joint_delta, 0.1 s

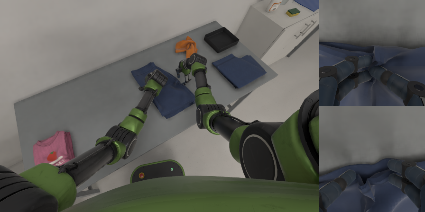R joints 10 27 61 29 -58 135, 676 -276 45, -2 4 -100, -89 -45 0, 46, tips 0 -32 146, 12 31 147, -12 31 146. L joints -34 26 65 -35 -70 -118, 594 -59 63, -1 0 -100, 93 37 0, 0, tips 0 5 141, 12 -8 144, -12 -6 144. Torso joints 698. Base. Camera 96 -13 883, 43 -8 -90, -18 -98 0

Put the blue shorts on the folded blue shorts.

R515527434540506470501t500501500i500500500m500501500 Lt500483490i500516492m500514493 B500500500
